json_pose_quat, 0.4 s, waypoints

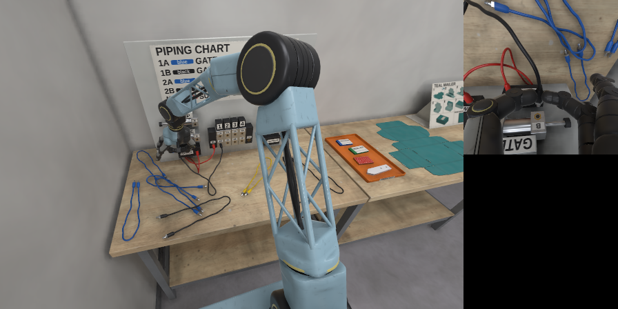R 797 219 155, 30 7 -95, 7 99 10, 6, tips 0 -18 159, 30 95 176, 0 11 161, -30 94 177. Base. Head -16 40. Camera 22 180 750, 74 -21 -64, -28 -96 0
{"arm": {"position": [0.797, 0.219, 0.155], "rotation": [0.152, 0.043, 0.986, 0.043], "gripper": 0.006, "thumb": [0.000, -0.018, 0.159], "index": [0.030, 0.095, 0.176], "middle": [0.000, 0.011, 0.161], "ring": [-0.030, 0.094, 0.177]}, "base": [0.000, 0.000, 0.000], "head": [-0.281, 0.698]}

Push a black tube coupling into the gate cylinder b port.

{"arm": {"position": [0.822, 0.217, 0.148], "rotation": [0.156, 0.044, 0.986, 0.045], "gripper": 0.000, "thumb": [0.000, 0.000, 0.147], "middle": [0.000, -0.017, 0.141]}}
